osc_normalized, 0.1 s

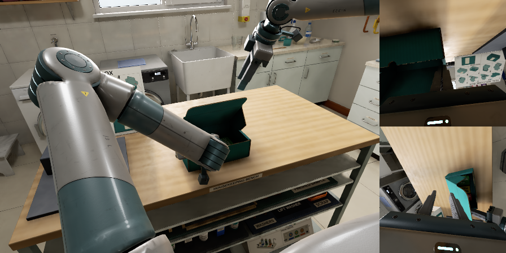R 687 -132 275, 44 14 -89, -85 39 -36, 43. L 652 89 99, 91 6 -42, -6 100 0, 2. Base. Camera 17 220 539, 84 -20 -51, -26 -97 -5

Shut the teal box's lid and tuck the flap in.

[-0.016, 0.127, -0.017, -0.105, 0.052, 0.133, 0.26, 0.000, 0.002, 0.000, 0.000, 0.000, 0.000, 0.99, 0.000, 0.000, 0.000]
